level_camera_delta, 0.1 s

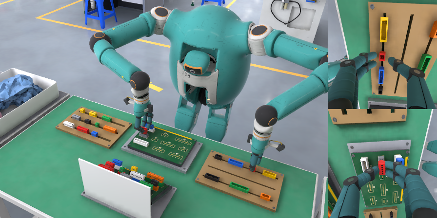R -71 805 982, 3 100 6, 45 -7 89, 10, tips 0 -14 145, 12 13 146, -12 13 146. L 351 833 810, 2 100 4, -45 5 -89, 25, tips 0 22 146, 12 -20 146, -12 -21 147. Base. Camera 880, 1 58 81, 100 -2 0

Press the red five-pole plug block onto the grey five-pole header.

R500506500500500500490t500514494i500489496m500490496 L500505500500500500499t500500500i500500500m500501500
